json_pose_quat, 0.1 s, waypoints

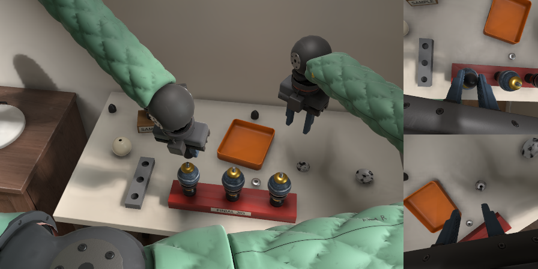R 731 -431 152, 0 0 -100, -41 -91 0, 39. L 552 -197 178, 34 -1 -94, -3 -100 0, 24. Base. Camera -78 -430 913, 67 21 -71, 28 -96 -2
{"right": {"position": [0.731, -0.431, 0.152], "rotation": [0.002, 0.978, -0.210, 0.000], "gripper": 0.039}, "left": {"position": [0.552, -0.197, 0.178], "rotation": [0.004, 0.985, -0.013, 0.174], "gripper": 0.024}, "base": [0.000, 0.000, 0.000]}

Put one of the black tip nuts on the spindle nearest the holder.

{"right": {"rotation": [-0.001, 0.978, -0.210, 0.001]}, "left": {"position": [0.546, -0.196, 0.176], "gripper": 0.014}}
